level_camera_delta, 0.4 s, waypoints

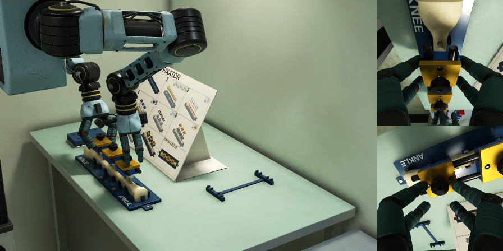R -162 681 1472, 8 100 2, -21 0 98, 34, tips 19 -25 131, 19 25 131, -19 24 131, -19 -24 131. L -277 710 1631, 18 94 -29, 85 -1 53, 47, tips 19 32 131, 19 -31 131, -19 -31 131, -19 32 131. Base. Camera 795, 0 37 93, 100 0 0

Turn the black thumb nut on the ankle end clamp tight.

R497501506500456500501t500499499i500500500m500500500r500500500 L500500500500500500484t500491499i500515497m500515497r500486497 B500500500
